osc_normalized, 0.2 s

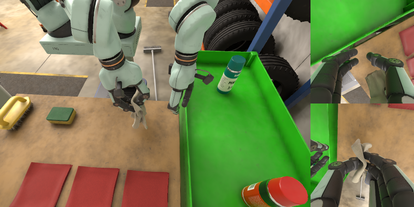R 572 333 937, -2 17 -99, 13 -98 -17, 0, tips 0 -9 177, 15 8 178, -15 8 178. L 551 484 913, 14 0 -99, 91 -41 13, 23, tips 0 23 177, 15 -22 178, -15 -22 178. Camera 872 433 1345, -60 -6 -80, -8 100 -2

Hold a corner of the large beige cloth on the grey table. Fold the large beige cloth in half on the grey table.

[0.000, 0.000, 0.000, 0.000, 0.000, 0.000, 1.00, 0.000, 0.000, 0.000, 0.000, 0.000, 0.000, 0.000, 0.000, 0.000, 0.000, 0.000, 0.000, 0.000, 0.000, 0.000, 0.70, 0.000, 0.000, 0.000, 0.000, 0.000, 0.000, 0.000, 0.000, 0.000]
